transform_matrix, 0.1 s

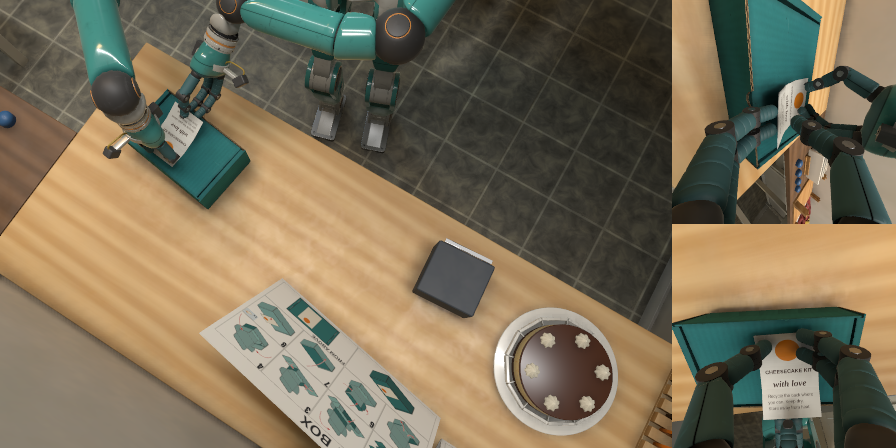R 552 -312 88, 5 -2 -100, -45 -89 -1, 26, tips 0 -22 145, 12 21 147, -12 21 146. L 462 -266 109, 68 -36 -64, 57 -29 77, 14, tips 0 16 146, 12 -15 147, -12 -16 147. Base. Camera 843 123 1105, -21 -5 -98, -21 98 -1
right matrix: 0.890 -0.455 0.045 0.552 -0.454 -0.891 -0.016 -0.312 0.048 -0.006 -0.999 0.088; gripper: 0.026; thumb: 0.000 -0.022 0.145; index: 0.012 0.021 0.147; middle: -0.012 0.021 0.146
left matrix: 0.461 0.566 0.683 0.462 0.887 -0.289 -0.360 -0.266 -0.006 0.772 -0.635 0.109; gripper: 0.014; thumb: 0.000 0.016 0.146; index: 0.012 -0.015 0.147; middle: -0.012 -0.016 0.147
base: 0.000 0.000 0.000

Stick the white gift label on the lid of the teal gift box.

right matrix: 0.890 -0.454 0.044 0.551 -0.454 -0.891 -0.014 -0.313 0.045 -0.008 -0.999 0.082; gripper: 0.030; thumb: 0.000 -0.023 0.146; index: 0.012 0.023 0.147; middle: -0.012 0.025 0.148
left matrix: 0.461 0.568 0.682 0.446 0.887 -0.290 -0.358 -0.259 -0.006 0.770 -0.638 0.109; gripper: 0.015
